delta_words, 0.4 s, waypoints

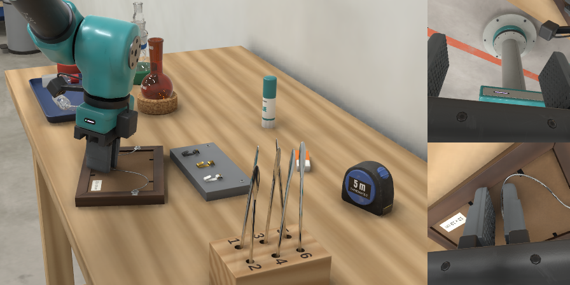R -174 471 1008, -13 99 5, 36 0 93, 12. L -290 236 1140, 0 100 0, 66 0 -75, 94. Camera 1349, 0 40 92, 100 -1 0

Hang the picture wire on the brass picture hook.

R right 0 close 12
